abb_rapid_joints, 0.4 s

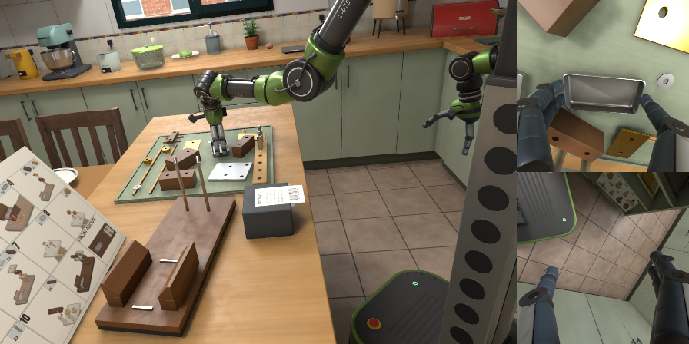R joints 3 -53 126 0 -88 0, 152 -224 856, 42 -2 -91, 91 -4 42, 126, tips 0 -75 146, 12 74 147, -12 74 147. L joints 16 26 62 31 -62 127, 665 331 891, 0 -1 -100, 87 -49 1, 105, tips 0 62 146, 12 -60 147, -12 -60 147. Torso joints 738. Base. Camera -347 909 1386, 72 -51 -47, -63 -77 -11
T_ROB_R: MoveAbsJ [2.7,-52.8,126.1,0.0,-88.5,0.2], vmax, fine, tool0;
T_ROB_R: g_MoveTo 126.1;
T_ROB_R: Set_thumb [0.0,-74.9,145.6];
T_ROB_R: Set_index [11.5,73.7,146.7];
T_ROB_R: Set_middle [-11.5,73.7,146.7];
T_ROB_L: MoveAbsJ [15.7,26.3,62.3,31.5,-61.7,126.7], vmax, fine, tool0;
T_ROB_L: g_MoveTo 105.1;
T_ROB_L: Set_thumb [0.0,61.7,145.8];
T_ROB_L: Set_index [11.5,-60.5,146.7];
T_ROB_L: Set_middle [-11.5,-60.4,146.8];
Set_torso [737.5];
Set_base [0.0,0.0,0.0];

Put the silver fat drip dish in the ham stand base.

T_ROB_R: MoveAbsJ [2.6,-52.8,126.1,0.0,-88.4,0.2], vmax, fine, tool0;
T_ROB_R: Set_index [11.5,73.6,146.8];
T_ROB_R: Set_middle [-11.5,73.6,146.8];
T_ROB_L: MoveAbsJ [15.7,26.1,66.5,30.5,-65.1,129.0], vmax, fine, tool0;
T_ROB_L: g_MoveTo 90.1;
T_ROB_L: Set_thumb [0.0,47.9,147.1];
T_ROB_L: Set_index [11.5,-47.4,147.6];
T_ROB_L: Set_middle [-11.5,-47.4,147.6];
Set_base [0.2,-0.1,0.0];
